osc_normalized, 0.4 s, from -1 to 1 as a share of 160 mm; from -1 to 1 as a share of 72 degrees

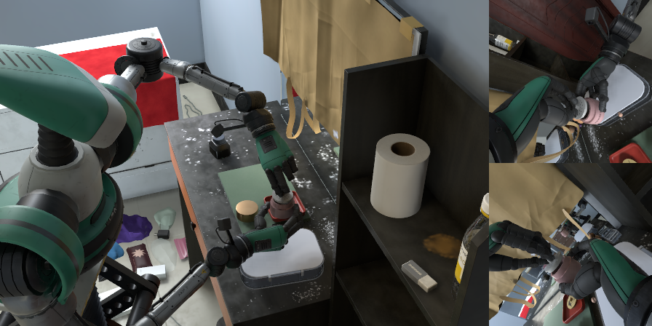R 451 249 137, 17 99 1, 99 -17 0, 53, tips 15 13 124, 24 80 125, 6 80 125, -10 43 56, -22 42 51. L 452 257 195, 35 -5 -93, -28 95 -15, 3, tips 14 -37 124, 24 -57 126, 6 -52 125, -10 -42 60, -22 -40 54. Camera 560 -886 1181, -13 77 -62, 99 14 -4

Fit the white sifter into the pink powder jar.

[0.000, 0.000, 0.000, 0.000, 0.000, 0.000, 0.21, 0.009, 0.001, -0.001, 0.000, 0.000, 0.000, 0.000, 0.000, 0.000, 0.000, 0.000, 0.000, 0.000, 0.000, 0.000, -0.002, 0.012, -0.071, -0.025, -0.001, 0.000, 1.00, 0.000, 0.000, 0.000, 0.000, 0.000, 0.000, 0.000, 0.000, 0.000, 0.000, 0.000, 0.000, 0.000, 0.000, 0.000]
